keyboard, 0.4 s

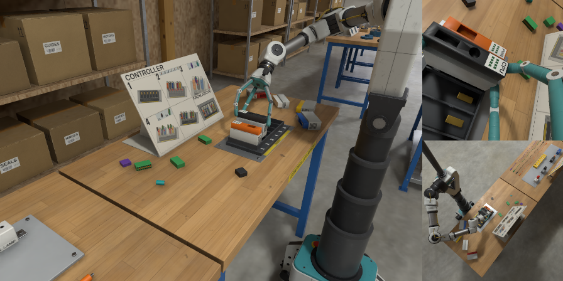R 123 443 1012, -44 68 -59, -82 -3 57, 88, tips 0 -106 195, 18 14 200, -17 14 200. Base. Camera 1398, 1 48 88, 100 -2 0

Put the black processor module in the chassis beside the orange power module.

> a1 f9 x14
